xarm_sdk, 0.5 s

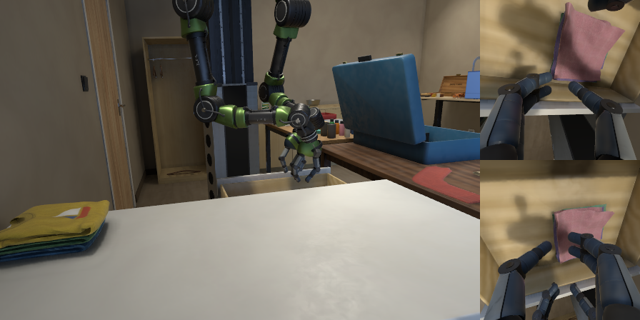R 346 64 801, -10 -21 -97, -24 -94 23, 24, tips 0 -21 146, 12 20 147, -12 20 146. L 230 95 801, 7 -25 -97, -16 -96 24, 25, tips 0 22 145, 12 -20 147, -12 -20 146. Base. Camera 1216 -645 1149, -86 44 -24, 47 88 -4
right.set_servo_cartesian([345.8, 64.2, 801.5, 166.8, 2.4, -15.0])
right.set_gripper_position(163)
right.move_thumb(0.0, -21.2, 145.6)
right.move_index(11.5, 20.3, 147.1)
right.move_middle(-11.5, 19.9, 146.2)
left.set_servo_cartesian([230.5, 95.1, 801.0, 166.2, -5.9, -8.0])
left.set_gripper_position(166)
left.move_thumb(0.0, 21.5, 145.0)
left.move_index(11.5, -20.2, 146.6)
left.move_middle(-11.5, -20.1, 146.4)
base.move(0.0, 0.0, 0.0)

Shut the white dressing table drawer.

right.set_servo_cartesian([343.4, 54.9, 827.5, 169.8, 1.7, -15.5])
right.set_gripper_position(165)
right.move_thumb(0.0, -21.7, 145.9)
right.move_index(11.5, 20.1, 146.8)
right.move_middle(-11.5, 20.2, 146.2)
left.set_servo_cartesian([228.9, 86.3, 827.3, 168.9, -6.9, -8.4])
left.set_gripper_position(168)
left.move_thumb(0.0, 21.4, 145.6)
left.move_middle(-11.5, -20.5, 146.8)
base.move(-0.1, 0.1, 0.0)
